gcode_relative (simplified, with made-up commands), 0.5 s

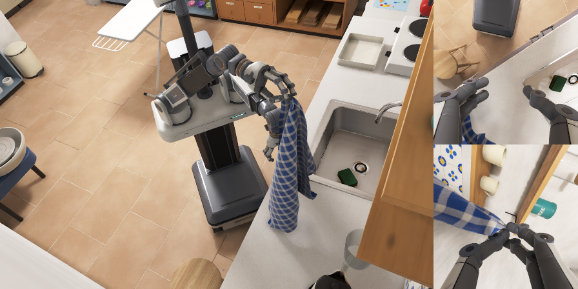R 690 166 1635, 89 45 -9, -10 39 91, 0, tips 0 -2 145, 12 9 148, -12 -4 145. L 496 199 1081, 0 1 -100, -15 99 1, 54, tips 0 36 145, 12 -35 147, -12 -35 146. Camera 1329 -107 2336, -62 4 -78, 28 94 -17

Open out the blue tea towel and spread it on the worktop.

T1 G91 G1 X10.9 Y43.1 Z-38.9
T2 G91 G1 X52.6 Y-44.0 Z-21.5 A-0.1 B-0.2 C8.5 S54.4
